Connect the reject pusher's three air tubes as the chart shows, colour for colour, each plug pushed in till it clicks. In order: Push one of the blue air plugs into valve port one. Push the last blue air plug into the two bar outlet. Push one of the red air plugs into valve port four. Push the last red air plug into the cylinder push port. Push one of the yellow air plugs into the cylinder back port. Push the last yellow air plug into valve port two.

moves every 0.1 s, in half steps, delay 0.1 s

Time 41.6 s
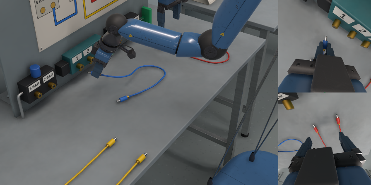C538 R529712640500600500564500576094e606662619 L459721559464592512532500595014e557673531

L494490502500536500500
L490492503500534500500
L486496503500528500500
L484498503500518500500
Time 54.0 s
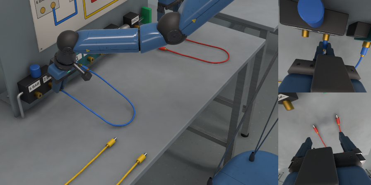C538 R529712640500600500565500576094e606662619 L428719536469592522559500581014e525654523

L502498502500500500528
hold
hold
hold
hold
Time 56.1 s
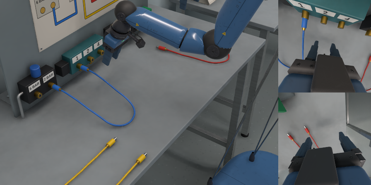C538 R554709675493600505564500577094e623669629 L475716578471594517553501585042e565675535

L576516576500496498500
L576516576500496498500
L576516576500498498500
L576516576500498496500
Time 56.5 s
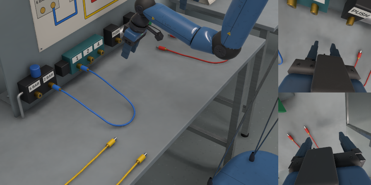C538 R554709676494600505564500577094e623669629 L492720595471594516551501586042e571677537

L576514576500498496500
L576512576498498498500
L578514576498498498500
L576516574500496498500
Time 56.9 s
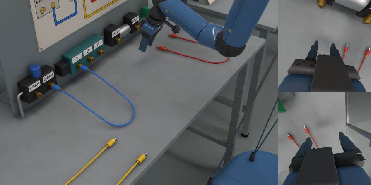C538 R554709676494600505564500577094e623669629 L508723612473595514549501587042e574676542

L574518574
L561520563500498498500
L543524546
L520518526500498498500
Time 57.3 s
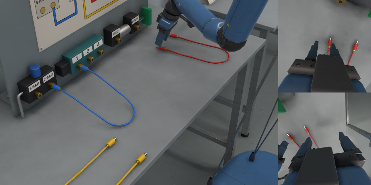C538 R554709676494600505564500577094e623669629 L523728627473595513547501588042e576675549

L507508509
hold
L500500500
hold
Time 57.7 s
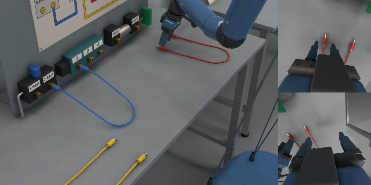C538 R554709676494600505564500577094e623669629 L524730629474596513546500589042e576674550

hold
L500520500
L500540502
L498542502
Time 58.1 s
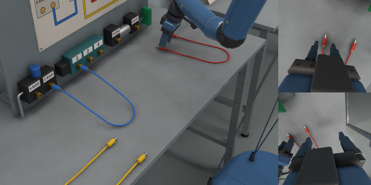C538 R554709676494600505564500577094e623669629 L524734629474596513546501589042e575674550

L496532504500502500500
L496518502
hold
hold
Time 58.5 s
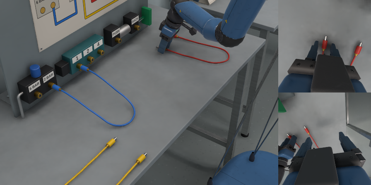C538 R554709676494600505564500577094e623669629 L524739630474596513547500588042e575674551

L502500498500500500460
L502498498500500500460
L500498500500500500460
L500500500500500500460
L500500500
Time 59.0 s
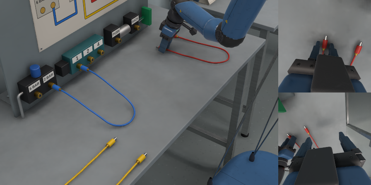C538 R554709676494600505564500577094e623669629 L524739630474596513547500588018e575674551

hold
hold
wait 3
L487478489
L470458474500502500500
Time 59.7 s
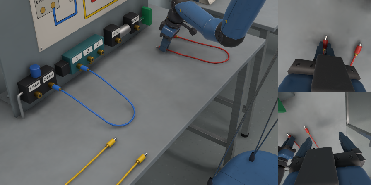C538 R554709676494600505564500577094e623669629 L524738629474596513547501588014e575674550

L448460454500504498500
L427468438500506500500
L417474429500506500500
L418478427500506500500
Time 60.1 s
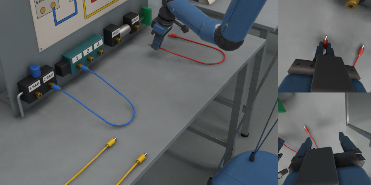C538 R554709676493600505564500577094e623669629 L511730618475596515550500586014e572675545

L420478427500506502500
L422476428500504502500
L424474426498504500500
L424472426498506500500
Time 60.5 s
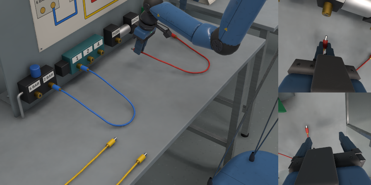C538 R554709676493600505564500577094e623669629 L493725602476596516554499584014e567675540

L422474428500506502500
L423478436500506502500
L435484459
L451490480498502500500
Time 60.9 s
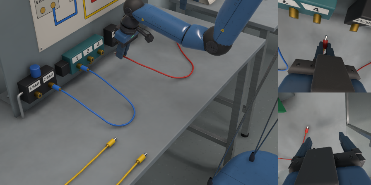C538 R554709675493600505564500577094e623669629 L476720587476596517558500582014e559673539

L472496494
hold
hold
hold
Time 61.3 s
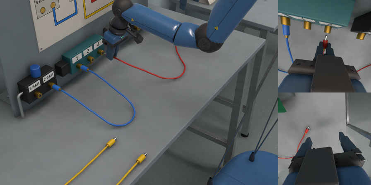C538 R554709676494600505564500577094e623669629 L471719586476596516558500581014e556672540

hold
hold
hold
hold
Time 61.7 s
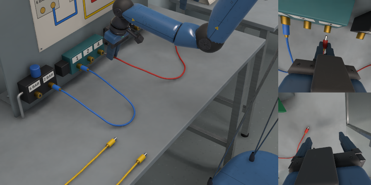C538 R554709676494600505564500577094e623669629 L471719586476596517558500581014e556672540

L491500509
L481502517500502500500
L479500516
L481498517
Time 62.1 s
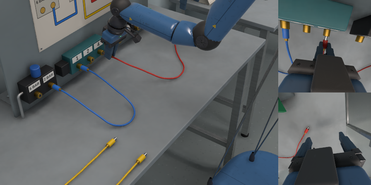C538 R554709675493600505564500577094e623669629 L469720588477596516559500581014e553670542

L481498517
L479498516504500502500
L474498520504500504500
R496502504500500500500 L472498522
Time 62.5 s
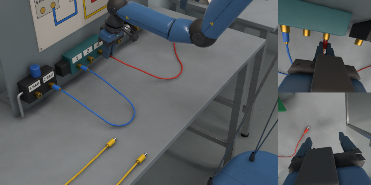C538 R555709675493600506564500577094e623669629 L467720589478596516558500581014e550668543

hold
L479498516
L485498513
L491498507
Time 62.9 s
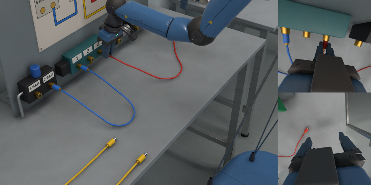C538 R554709675493600506564500577094e623669629 L467720589478596515558500581014e549668544

R496504504 L498498504
L502498502
L504498502
L502498502502502500500
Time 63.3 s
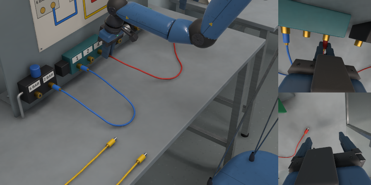C538 R554709676493600506564500576094e623669629 L467720589476596516558501581014e551669543

hold
hold
L504498502502500500528
hold
hold
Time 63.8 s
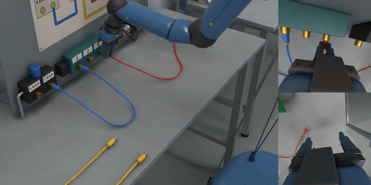C538 R554709676493600506564500577094e623669629 L467720589477596517558500581014e551669542

hold
hold
hold
R502500502 L500496498
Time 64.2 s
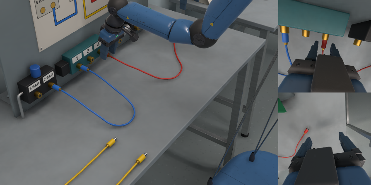C538 R554709676493600506564500577094e623669629 L467719589477596517559500581042e551669542

R515500517 L508476497500502500500
R531500537 L520456498500506500500
R546500554 L541458515500514500500
R551500560 L559472539500522502500
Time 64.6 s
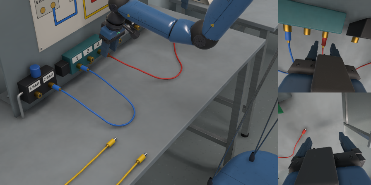C538 R558709681493600506564500577094e625669631 L470713589477596518561500579042e554670542

R544500550 L572492558498528500500
R529500534 L575510568498528500500
R513500517 L574522572500528500500
L572526572502528500500
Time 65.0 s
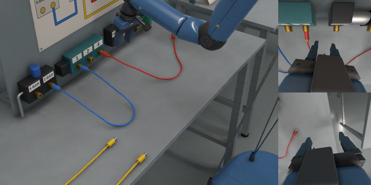C538 R567709691493600505564500577094e627669634 L486713602481596521576501565042e561673544

L572524572502528498500
R500498498 L574524572502528498500
L574524572500528500500
L576522572500528500500
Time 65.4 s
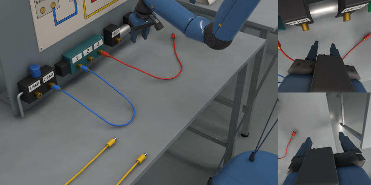C538 R566709691493600506564500577094e627669634 L504719621487596526589500545042e566673548

L574518574502528500500
L574518574502528500500
L574518572500528500500
L574516572500528500500
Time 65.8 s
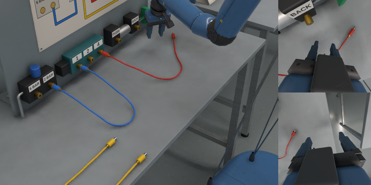C538 R566709691493600506564500577094e627669634 L520724637492596528597501525042e569672554

L573516570502530498500
L569518568502528498500
L552522550500522500500
L530520532500516500500
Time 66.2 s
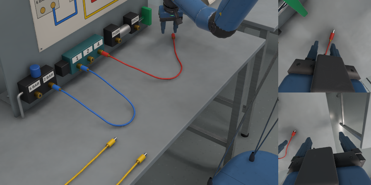C538 R567709691493600506564500577094e627669634 L533727650498596529600500507042e570668562

L513512515
hold
hold
hold
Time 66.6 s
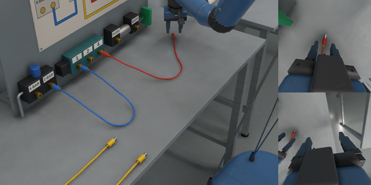C538 R566709691493600506564500577094e627669634 L536730653499596529600500501042e570668564

L500520500500502500500
L502540502498504500500
L502542504
L502532506
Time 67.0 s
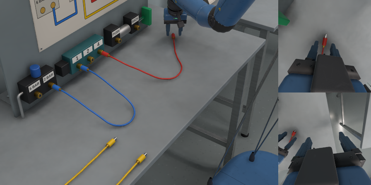C538 R567709691493600506564500577094e627669634 L536735654500596529600500500042e569667565

L502518504
hold
hold
L500500498500500500460
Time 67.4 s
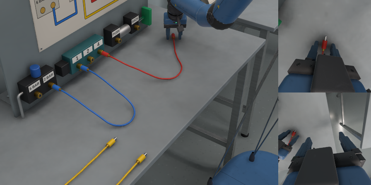C538 R566709691493600506564500577094e627669634 L536739654500596529600500500042e569666566

L498500500500500500460
L498500500500500500460
hold
L502498500500500500473
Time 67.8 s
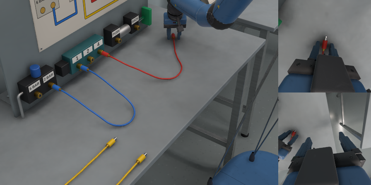C538 R566709691493600506564500577094e627669634 L536739654500596529600500500020e569666566

hold
hold
L500500498
hold
hold
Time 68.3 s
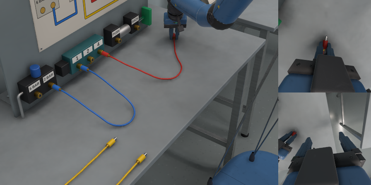C538 R566709691493600506564500577094e627669634 L536739654500596529600500500014e569666566

hold
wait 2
L489478491502494500500
L476460478502486500500
L459460461500476500500
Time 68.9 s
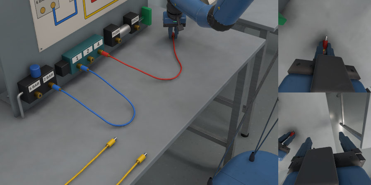C538 R566709691493600506564500577094e627669634 L534734652499596530600500505014e569668563

L444468445500468500500
L437476437500464500500
L435480435500462500500
L435480435500462500500
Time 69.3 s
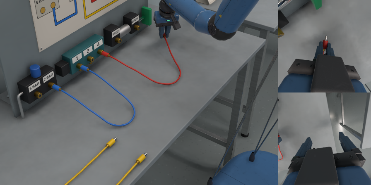C538 R566709691493600506564500577094e627669634 L521729639491595529595500531014e569671555

L435480433500464502500
L437480431500464502500
L437478431500464500500
L439480431500464500500
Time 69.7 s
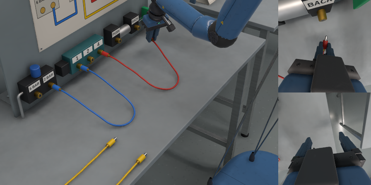C538 R567709691493600506564500577094e627669634 L507724624483595525583500556014e568674548

L439480433500464502500
L439480437500464502500
L438482447500466500500
L446488468500474500500
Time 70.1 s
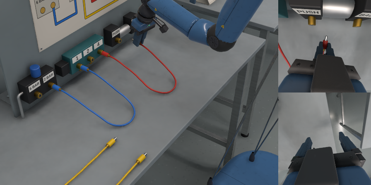C538 R567709691493600506564500577094e627669634 L493720610477595521565500576014e565674544

L459496485500482500500
L478498496500490502500
L494498500
hold
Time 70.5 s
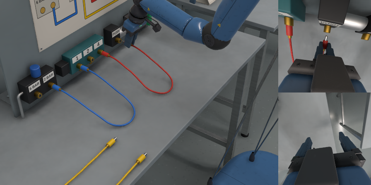C538 R566709691493600506564500577094e627669634 L487719608475595518558500581015e563673545

hold
hold
hold
L489502507
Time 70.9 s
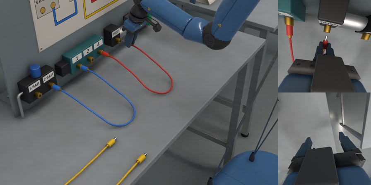C538 R567709691493600506564500577094e627669634 L487719608474595518558500581015e563673545

L481502515498500498500
L479500516
L481500515500500500500
L481498515
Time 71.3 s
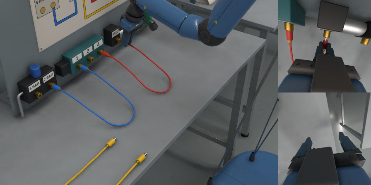C538 R567709691493600506564500577094e627669634 L484720611476596517558500581014e559670549

L483498515
L478498518
L474498520504500504500
L479498516
